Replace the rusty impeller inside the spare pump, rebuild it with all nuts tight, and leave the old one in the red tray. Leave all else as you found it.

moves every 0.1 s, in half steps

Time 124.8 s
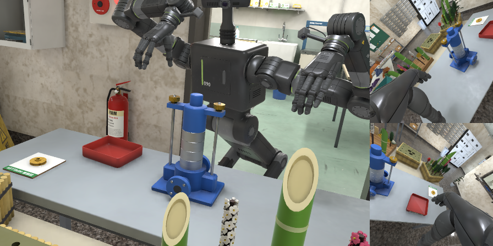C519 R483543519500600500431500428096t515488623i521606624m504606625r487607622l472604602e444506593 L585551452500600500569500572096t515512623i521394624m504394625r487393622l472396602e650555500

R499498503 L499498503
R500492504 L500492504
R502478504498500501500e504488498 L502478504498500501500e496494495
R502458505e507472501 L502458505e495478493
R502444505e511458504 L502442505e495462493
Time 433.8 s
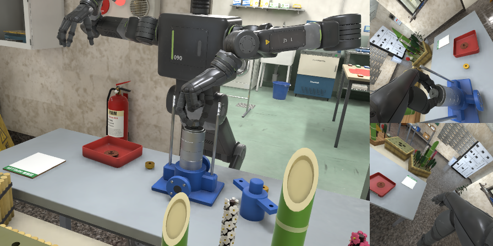C519 R408534559500600500451500413096t515488623i521606624m504606625r487607622l472604602e397521647 L514566448502599484599500511016t515469624i524437625m506439624r490457556l478458551e610506481

L502498499500570500500t502479493i498513496m500507497
L500498500500564500500t502478492i498514495m500508497
L501498502500564500500t501474490i497517494m500510496r500499500
L501498502500564500500t500472488i497519493m499510495
L502498504500564500500t499469487i497521492m499511495e467504480
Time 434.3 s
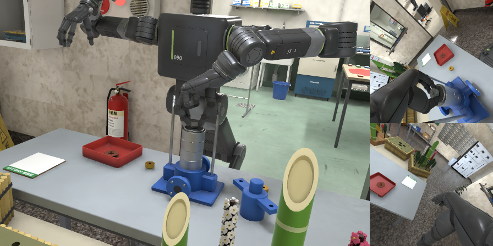C519 R408534558500600500451500413096t515488623i521606624m504606625r487607622l472604602e397521647 L514566448493599485591500458015t519469624i523436626m506441624r490457556l478458551e607511478

L502498504500558500500
L502498504500550500500
L502498504500534500500t497471487m501509495
Lt494473489i496519493m501508496
Lt493475490m501507496
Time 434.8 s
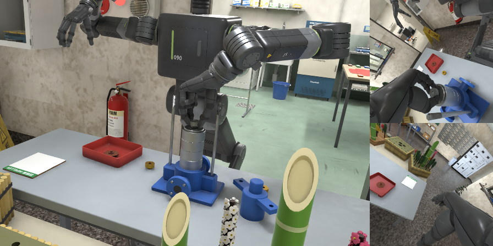C519 R408534558500600500451500413096t515488623i521606624m504606625r487607622l472604602e397521647 L514566448489599488575501434014t521468624i523436626m505441624r490457556l478458551e601512475

Lt492476490i497518493m501506496
Lt491478491i498517494m501505497
Lt493485495i499512496m501504498
L500498504499500498500t499496499i499503499m500502499
L500496504499494498500t501500500i499499500m499500500
L502494504500484500500t500501500i499498500m500499500
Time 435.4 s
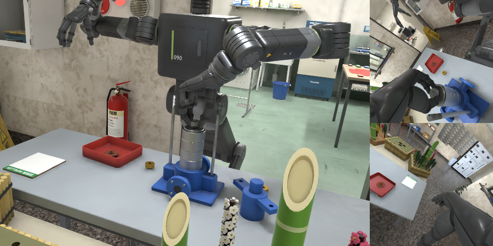C519 R408534558500600500451500413096t515488623i521606624m504606625r487607622l472604602e397521647 L514566448490599488576500435016t521469624i524436626m505440624r490457556l478458551e601511475

L502492504500468500500t500501500i499498500m500498500
L501494502499440498500t500501500i499497500m500497500e537488523
L499496503499418498500t498504500i500495500m500494500r500501502l500501501
L498500501498412501500t496505500i500497500m501493500r500500504l501502505
L498504501499418503500t495504500r500501505l500501503e528480523
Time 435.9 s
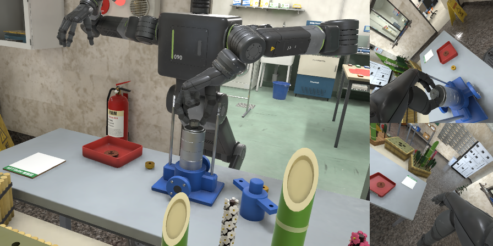C519 R408534559500600500451500413096t515488623i521606624m504606625r487607622l472604602e398521647 L515565449498599484598499481027t519474624i523430626m505434625r490457558l478459552e609509480

L497504499501444502500t496501500m501498501r500503505l501502506
L499502498501474502500i501501499r500503504
L499500498m501500500r500502503
Lr500500502l500500502
Lr500500502
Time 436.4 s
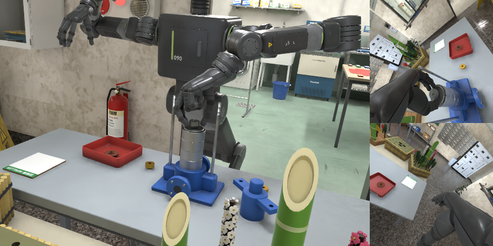C519 R408534559500600500451500413096t515488623i521606624m504606625r487607622l472604602e397522646 L514566449501599484600500506029t516475624i524431625m506431625r490460564l479461559e610507481

Lt499495500i500504500m500505500r500500502l500500501
Lm500504500
Lt500495500m500505500
Lt500500499i500504500m500505500
L500500500500502500500t500501499i500504500
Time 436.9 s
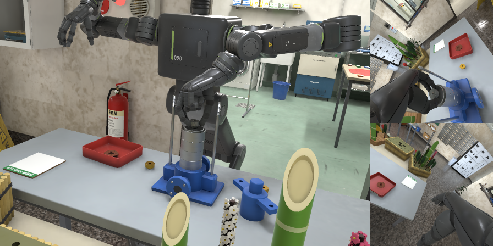C519 R408534559500600500451500413096t515488623i521606624m504606625r487607622l472604602e397522646 L514566449501599484600500506021t515472625i524435625m506436625r490460566l479461559e610507481

L500500500500506500500t500501500i500504500m500499500
L502500499500514500500t501488498i499503499m500504498r500499499
L504500498502526499500t503475492i498508497m499510495r500500498l501500498
L504500498502538499500t503470489i498511496m499513494r500500497
L500498500500550500500t502477491i498511496m499511495r500500497l501499497
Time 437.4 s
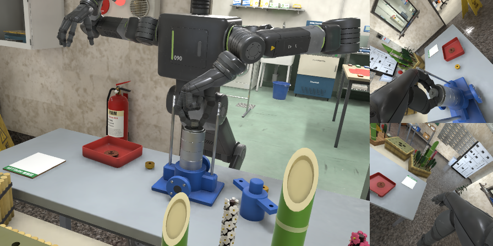C519 R408534559500600500451500413096t515488623i521606624m504606625r487607622l472604602e397522646 L515566449498599485599500489017t517469624i524436625m506437625r490460564l479461558e610508480

L500498500500558500500t500477492i498512496m500512495r500500497
L500498500500562500500t500476491i498514495m500512495r500500497l501500498
L499498503500562500500t500473489i498517494m500512494r500500497l500500498e467502480
L502498504500562500500t500470487i498518493m500512494l500500498
L502498505500554500500t498468486i498519493r500500497l500500498
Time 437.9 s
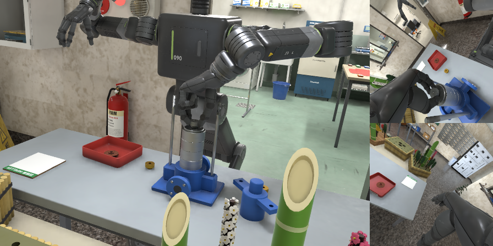C519 R408534558500600500451500413096t515488623i521606624m504606625r487607622l472604602e397521647 L514566448490599487580500440014t521468624i523435625m506442624r490460560l479460554e603510476

L502498505500532500500m500510495r500499497l500499498
Lt495469486i498521492l500499498
hold
Lt493470486r499499499l500499499
Lt496475490i496517494m500508496
Lt497489496i498507498m500504498r500499500
Lt500501500i500499500m500499500r501501500l500501501
L501498506499502498500t500501500
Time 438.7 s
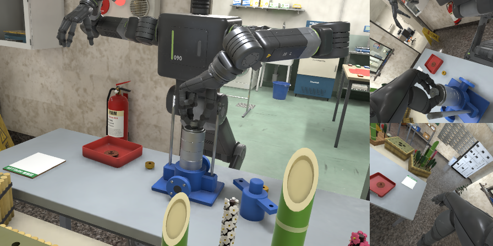C519 R408534558500600500451500413096t515488623i521606624m504606625r487607622l472604602e397521647 L514566448489599488574500433015t521469623i525435625m505442624r490459557l478459552e600511474

Lt500501500i500498500m500498500
Lt499501500i500497500m500498500
Lt499503500i500495500m500495500r500500501
Lt496505500m501491500r499500503l500500502
Lt494505500i499499500m501490500r499501504l500500503
